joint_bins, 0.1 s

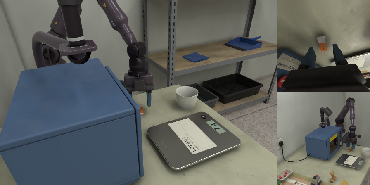R joints 20 33 -32 112 14 35 51, 252 -304 41, -5 -16 -98, 95 -32 0, 51. Camera 45 -848 407, 31 82 -49, 92 -38 -5

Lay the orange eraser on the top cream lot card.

130 129 129 129 129 126 126 130
